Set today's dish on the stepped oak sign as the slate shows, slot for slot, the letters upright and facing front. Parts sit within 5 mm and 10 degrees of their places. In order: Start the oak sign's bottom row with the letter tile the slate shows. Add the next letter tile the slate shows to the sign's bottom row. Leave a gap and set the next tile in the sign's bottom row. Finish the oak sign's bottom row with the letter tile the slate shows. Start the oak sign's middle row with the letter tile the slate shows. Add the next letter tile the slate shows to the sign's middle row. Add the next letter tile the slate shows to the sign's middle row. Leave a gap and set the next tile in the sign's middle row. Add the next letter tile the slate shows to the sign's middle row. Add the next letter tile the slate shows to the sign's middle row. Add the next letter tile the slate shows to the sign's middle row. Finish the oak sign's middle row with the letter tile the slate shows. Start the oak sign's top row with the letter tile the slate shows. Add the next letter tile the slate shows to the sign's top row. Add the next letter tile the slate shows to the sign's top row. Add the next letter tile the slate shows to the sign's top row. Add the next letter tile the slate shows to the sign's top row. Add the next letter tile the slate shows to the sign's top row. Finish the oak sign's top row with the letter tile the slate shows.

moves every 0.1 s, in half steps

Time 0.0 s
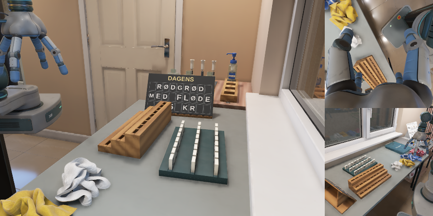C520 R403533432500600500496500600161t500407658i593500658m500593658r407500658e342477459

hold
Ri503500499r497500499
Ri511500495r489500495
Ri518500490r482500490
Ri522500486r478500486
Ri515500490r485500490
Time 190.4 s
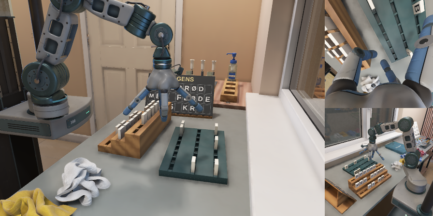C520 R502574446503600499501499400019t500481658i624500638m500519658r376500638e433482450

R569524438502582500500
R569528438502582498500
R567528437500582498500
R567528437500582500500e568550476
R568528442500582500500
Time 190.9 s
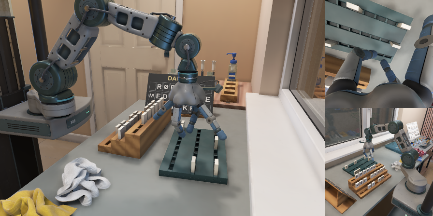C520 R520581430501600500431500427019t500481658i624500638m500519658r376500638e453493444

R564528443500582500500
R559528448500580500500
R553526455500576500500
R547524458498572500500
R539520467498562500500
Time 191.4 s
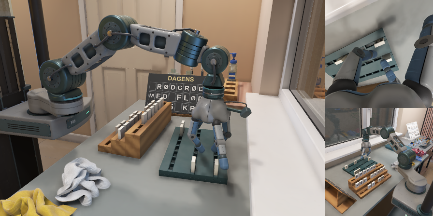C520 R535588416499600500400499492019t500481658i624500638m500519658r376500638e469508440

R532516473498550500500
R520512481500534498500
R510508492500520498500
R505502497
hold
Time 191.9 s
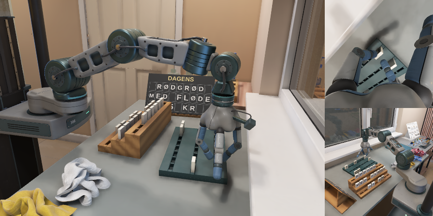C520 R540591412500600501402500520019t500481658i624500638m500519658r376500638e474516439

hold
hold
R500510500
R498522502498498500500
R498524500
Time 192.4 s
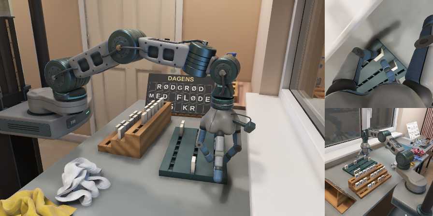C520 R540594412500600500402500519019t500481658i624500638m500519658r376500638e474516439

R500520500
hold
R500504500
hold
hold
Rt500507500i502500498m500494500r498500497
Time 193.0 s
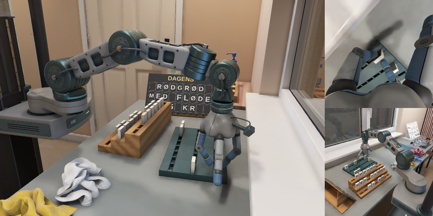C520 R540596412500600500402500519019t500481658i624500638m500519658r376500638e475517439

hold
Rm500494500r498500498
hold
Rt500503499m500495499
Rt500504498m500493498
Rt500506497m500491497
Rt500507496m500490496
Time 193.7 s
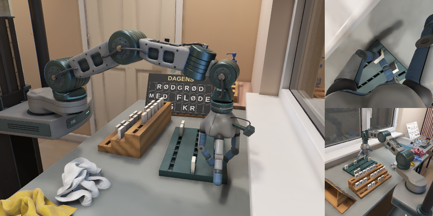C520 R540596412500600500402500519007t500487658i626500636m500513659r373500635e475517439

Rt500507496m500490495
Rt500508495
hold
hold
R500492500
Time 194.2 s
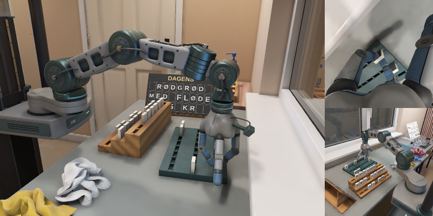C520 R540596412500600500402500519006t500488657i626500636m500513659r373500635e475517439

R500482500
R500470500
R500464502500498500500
R491464506502484500500
R481466513502468500500e476470495
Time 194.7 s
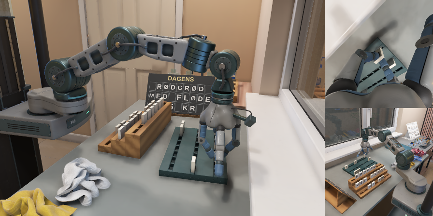C520 R540589413500600500401500514006t500488657i626500636m500513659r373500635e473513440

R472468519502452498500e464458495
R465470526502440498500e457450500
R457472533502430498500e453448503
R450472537502424498500e446450504
R443474540504420499500
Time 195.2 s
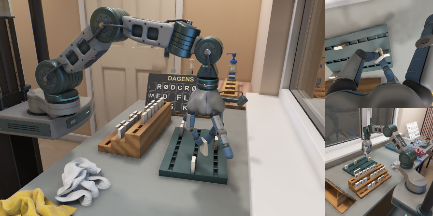C520 R529581420501600502409502458006t500488657i626500636m500513659r373500635e461500440

R441476542504418499500
R438480545503418496500
R436482547503418496500
R434482548503418496500
R434484548503418496500
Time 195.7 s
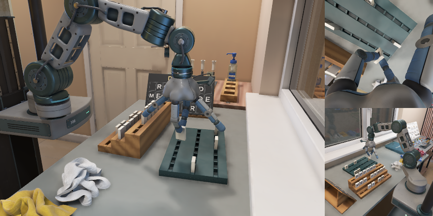C520 R513575432502600505464505407006t500488657i626500636m500513659r373500635e444488442

R434486548503418496500
R434488548503418494500
R436492547503418494500
R436494545501420494500
R441496542501420494500
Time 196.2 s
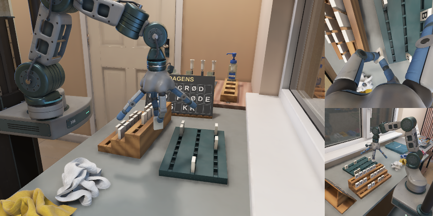C520 R495573445504600508539506408006t500488657i626500636m500513659r373500635e426481445

R445498540501420494500
R452500536501422494500
R457504533501428494500
R463506525501438494500
R472506521501450494500
